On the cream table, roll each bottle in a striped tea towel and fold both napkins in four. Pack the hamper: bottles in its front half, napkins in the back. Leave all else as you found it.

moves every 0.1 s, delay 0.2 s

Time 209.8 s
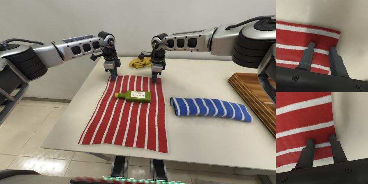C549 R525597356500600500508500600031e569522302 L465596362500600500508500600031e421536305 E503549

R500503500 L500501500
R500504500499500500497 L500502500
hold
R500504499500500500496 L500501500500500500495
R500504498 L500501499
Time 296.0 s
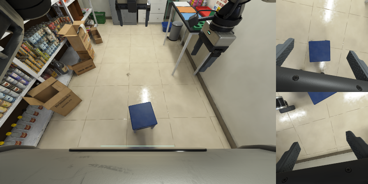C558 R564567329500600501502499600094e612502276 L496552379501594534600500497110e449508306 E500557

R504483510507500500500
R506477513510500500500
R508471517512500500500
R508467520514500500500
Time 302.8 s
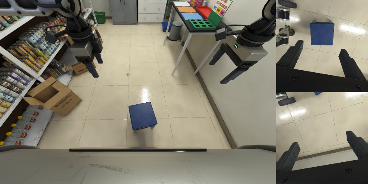C557 R584572318500600501502499600096e625513259 L458573323500600500500500600075e397507287 E500557

E500411
E500404
E500420
hold
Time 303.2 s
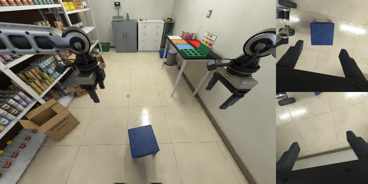C539 R584579314500600501502499600096e625520255 L458579320500600500500500600075e397514283 E500538

hold
hold
hold
hold
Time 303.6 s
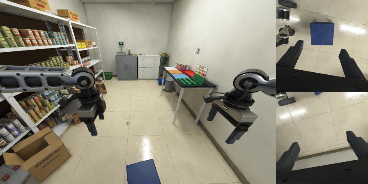C529 R584583314500600501502499600096e625524254 L458583319500600500500500600075e397518282 E500529

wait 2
B499500500
B492500500
B482500500
B470500500
B460500500
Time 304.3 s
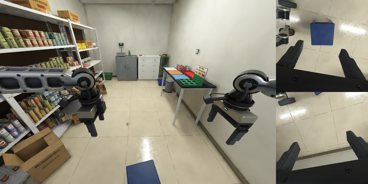C529 R584583313500600501502499600096e625524252 L458583319500600500500500600075e397518280 E500529

B451500500
B444500500
B439500500
B436500500
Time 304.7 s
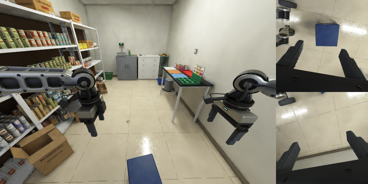C529 R584583313500600501502499600096e625524251 L458583319500600500500500600075e397518279 E500529

B435500500
B437500500
B440500501
B444500501
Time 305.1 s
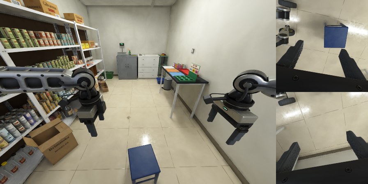C529 R584583314500600501502499600096e625524251 L458583319500600500500500600075e397518279 E500529

B451500500
B459500500
B469500500
B480500500
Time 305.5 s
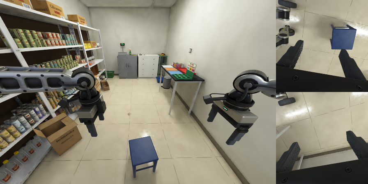C529 R584583314500600501502499600096e625524253 L458583319500600501500499600075e397518281 E500529

B491500500
B499500498
B501500495
B501500492
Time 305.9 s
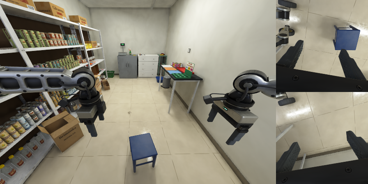C529 R584583314500600501502499600096e625524255 L458583319500600501500499600075e397518283 E500529

B500500488
B499500484
B499500480
L501500500 B500500477
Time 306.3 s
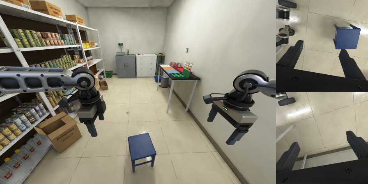C529 R584583314500600501502499600096e625524253 L458583319500600500500500600075e397518283 E500529

B500500473
B500500469
R501500499500501500500 B500500466
B500500462
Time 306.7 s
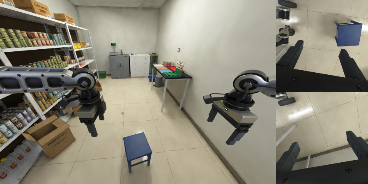C529 R584583313500600501502499600096e625524252 L458583319500600500500500600075e398518284 E500529

B500500459
B500500456
B500500453
B500500449
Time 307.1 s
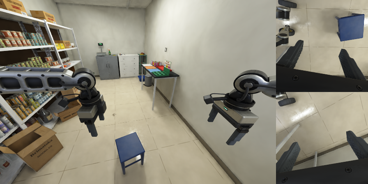C529 R584583313500600501503499600096e626524252 L458583319500600500500500600075e398518284 E500529

B500500446
B500500443
B500500441
B500500438
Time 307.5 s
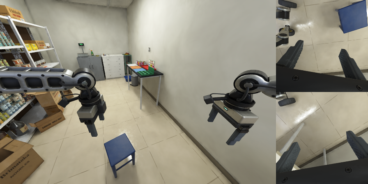C529 R584583313500600501503499600096e626524251 L458583319500600500500500600075e398518285 E500529

L501500500 B500500435
B500500433
B500500430
B500500428
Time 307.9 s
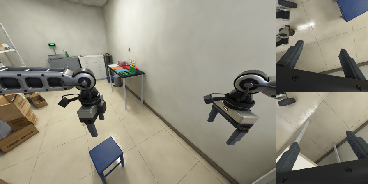C529 R584583313500600501503499600096e626524251 L459583319500600500500500600075e399518285 E500529

B500500426
B500500425
B500500423
B500500421
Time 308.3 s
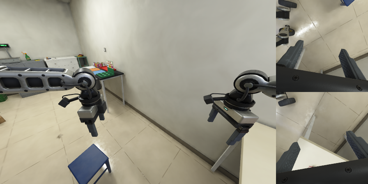C529 R584583313500600501503499600096e626524250 L459583319500600500500500600075e399518286 E500529

R501500499 B500500419
B500500418
B500500417
B500500416
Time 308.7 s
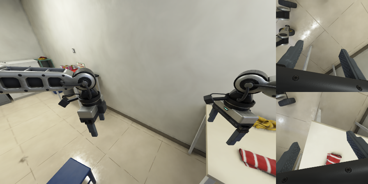C529 R584583313500600501503499600096e626524250 L459583319500600500500500600075e399518286 E500529

B500500415
B500500415
B500500414
B500500414
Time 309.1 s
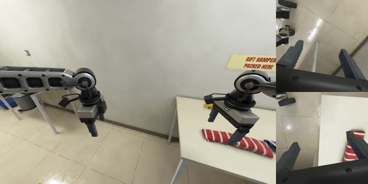C529 R584583313500600501503499600096e626524249 L459583319500600500500500600075e399518286 E500529

B500500414
B500500414
B500500413
B500500414
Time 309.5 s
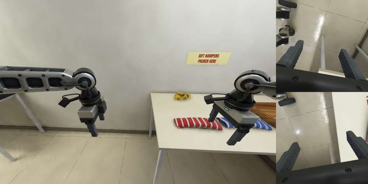C529 R584583313500600501503499600096e626524249 L459583319500600500500500600075e399518286 E500529

B500500415
B500500415
B500500416
B500500417
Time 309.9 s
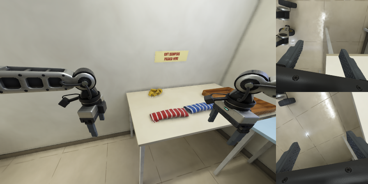C529 R584583313500600501503499600096e626524249 L459583319500600500500500600075e399518286 E500529

B500500419
B500500420
B500500421
B500500422
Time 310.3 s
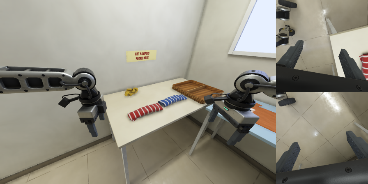C529 R584583313500600501503499600096e626524250 L459583319500600500500500600075e399518286 E500529

B500500425
B500500427
B500500429
B500500431
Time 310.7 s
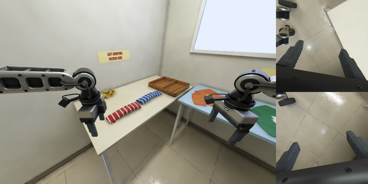C529 R584583313500600501503499600096e626524250 L459583319500600500500500600075e399518285 E500529

B500500433
R499500500 B500500435
B500500438
B500500441
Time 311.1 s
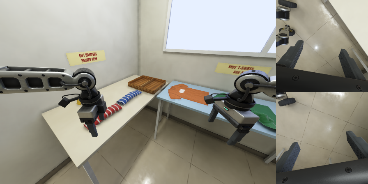C529 R584583313500600501503499600096e626524251 L459583319500600500500500600075e399518285 E500529

B500500444
B500500447
R500500501 L499500500 B500500450
B500500453
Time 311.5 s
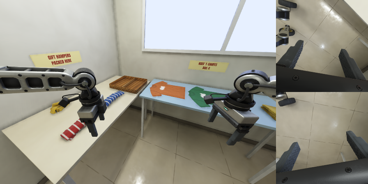C529 R584583313500600501503499600096e626524251 L459583319500600500500500600075e398518285 E500529

B500500456
B500500459
B500500463
B500500466
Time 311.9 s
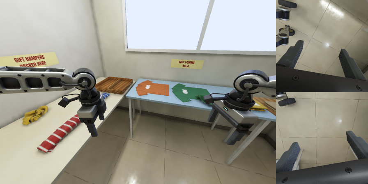C529 R584583313500600501503499600096e626524252 L458583319500600500500500600075e398518284 E500529

B500500470
B500500474
R499500500 B500500477
B500500481
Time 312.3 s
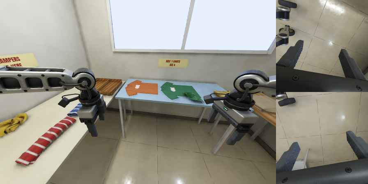C529 R584583313500600501503499600096e625524253 L458583319500600500500500600075e397518283 E500529

B500500485
L499500500 B500500488
B500500492
B500500496
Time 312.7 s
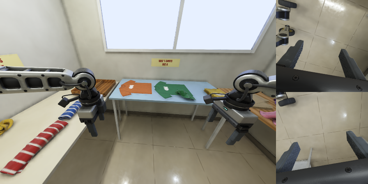C529 R584583313500600501503499600096e625524254 L458583319500600500500500600075e397518283 E500529

hold
hold
E498499
E484497
E457494
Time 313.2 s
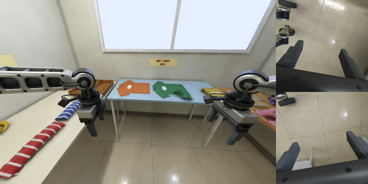C529 R584583313500600501503499600096e625524254 L458583319500600500500500600075e397518282 E500529

E424490
E392485
E370482
E358481
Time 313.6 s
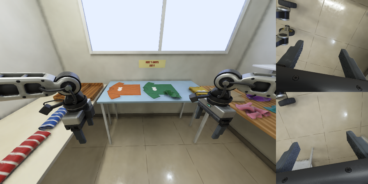C527 R564583329500600501482499598096e617524279 L440584308500600500479500598075e387519259 E488527

E361481
E375483
E402487
E437492
